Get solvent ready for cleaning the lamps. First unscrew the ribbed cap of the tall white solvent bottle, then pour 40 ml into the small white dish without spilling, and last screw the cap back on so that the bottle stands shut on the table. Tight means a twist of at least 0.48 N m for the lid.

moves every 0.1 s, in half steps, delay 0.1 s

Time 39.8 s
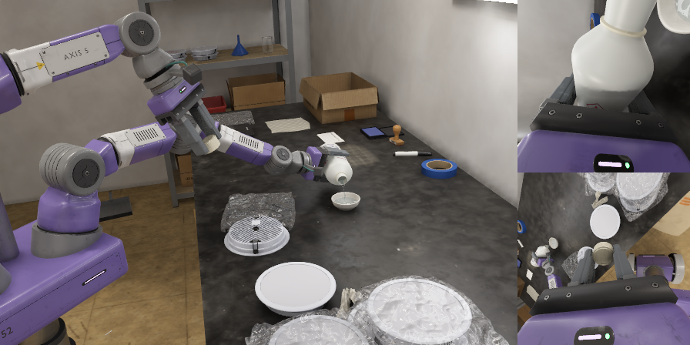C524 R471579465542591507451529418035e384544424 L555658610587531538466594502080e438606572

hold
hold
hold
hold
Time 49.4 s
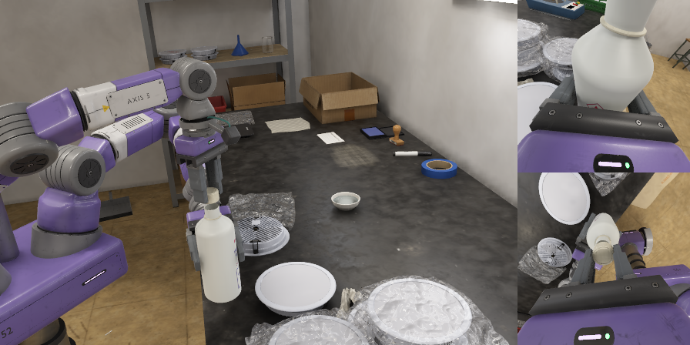C524 R468607466500600499445500417035e400560435 L470640459523531408403500476080e429596579

R500518500
R500516500
R500516500
R500512500
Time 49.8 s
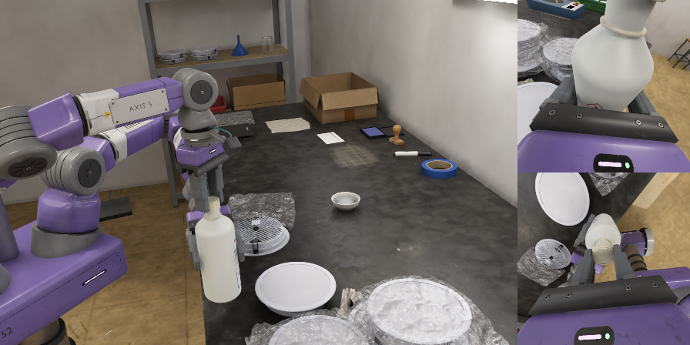C524 R468611466500600500445500417035e401560433 L470640459523531408403500476080e430596579

R500508500
hold
R498502499
hold
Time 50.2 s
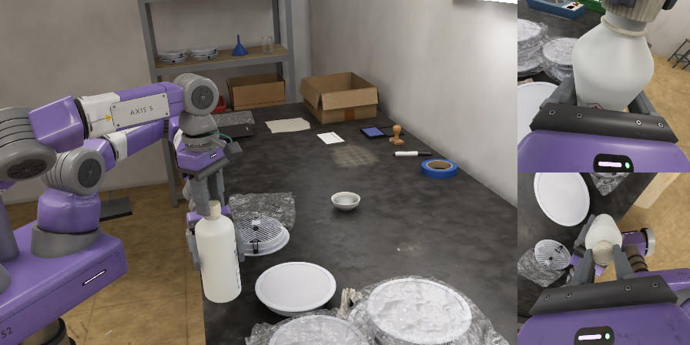C524 R468613466501600500445500417035e401561432 L470640459523531408403500476080e430596579

hold
R500502500499516502500
R500502500499534502500
R498502499500552500500
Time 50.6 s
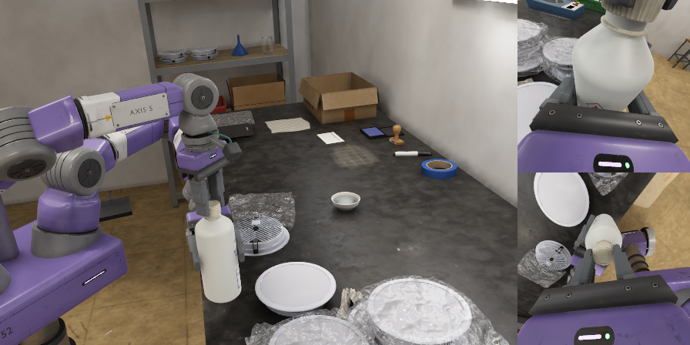C524 R468613466500600500441500419035e401561433 L470640459523531408403500476080e430596579

R498502499500570500500
R498502499499588502500
R500502500499600502500e499498509
R498502499500604500500
